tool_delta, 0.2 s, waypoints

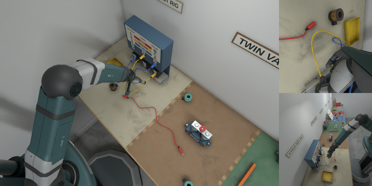R -55 859 501, 73 68 10, -59 55 58, 17, tips 17 25 107, 17 69 108, 6 44 74. Camera 1803, -7 89 45, 100 8 0

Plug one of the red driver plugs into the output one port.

R532477496502508513501t500499499i500500500m499500499
